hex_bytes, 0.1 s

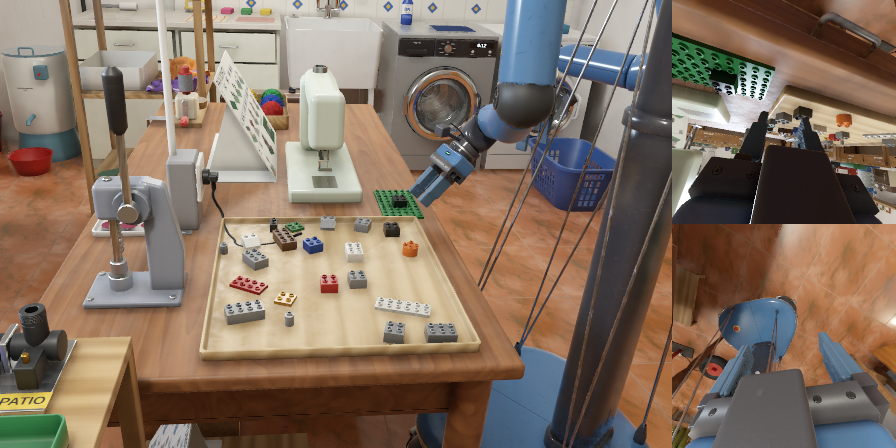R 531 471 1522, 0 100 0, 73 0 69, 94. L 210 521 1253, -65 74 -19, 28 0 -96, 43. Base. Camera 1353, 2 43 90, 100 -4 0

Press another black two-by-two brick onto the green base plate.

80080080080080080000080080080080080080089878C7BC870
